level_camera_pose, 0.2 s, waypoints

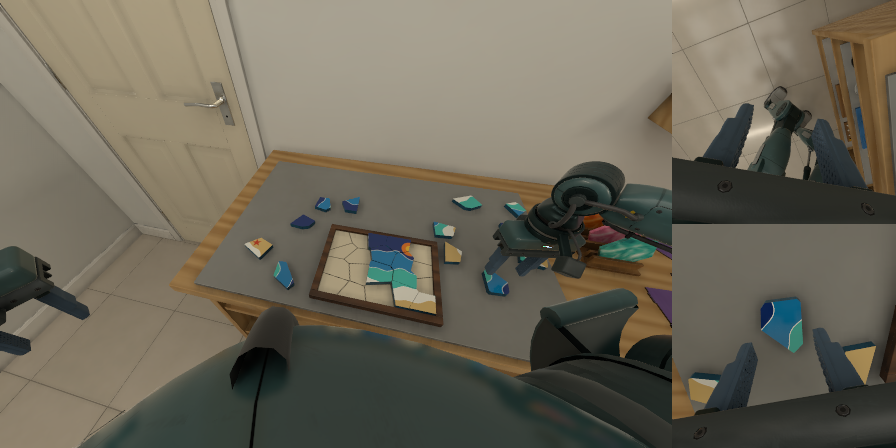R 351 417 253, 0 100 -1, -100 0 6, 53. L -400 337 111, 0 100 0, 71 0 70, 56. Base. Head -13 48. Camera 485, 0 74 67, 100 0 0
R588604313500600499400500506053 L400584278500600500571500570056 B500500500 E500500

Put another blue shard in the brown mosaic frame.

R589608313500600499401501517053
